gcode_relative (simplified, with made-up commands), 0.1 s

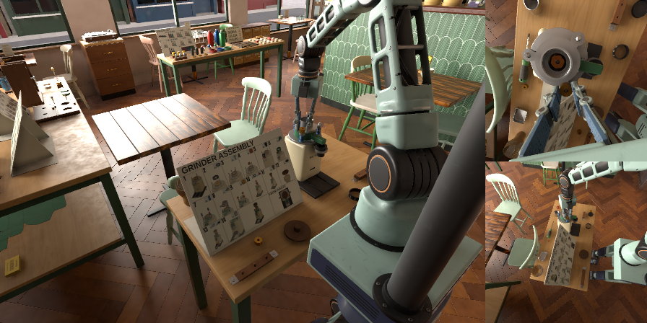R 486 -212 264, -1 0 -100, -88 -48 1, 24. Base. Camera -136 486 734, 68 -46 -57, -58 -82 -3

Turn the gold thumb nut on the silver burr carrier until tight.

G91 G1 X0.1 Y-0.5 Z0.0 A0.0 B0.1 C-11.5 S12.6
